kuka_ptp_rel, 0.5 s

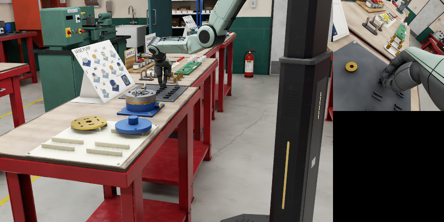R joints 6 26 59 -38 -70 73, 696 -176 38, 2 -5 -100, 35 -94 6, 0, tips 20 47 149, 31 66 150, 8 66 149, -13 49 72. Torso joints 813. Base. Camera -507 1352 490, 58 -76 -30, -80 -60 -2

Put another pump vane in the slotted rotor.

PTP_REL {A1 -2.07, A2 -11.08, A3 22.69, A4 8.63, A5 0.62, A6 -23.09}
SET_ring({ring_x 0.0, ring_y 1.0, ring_z -3.3})
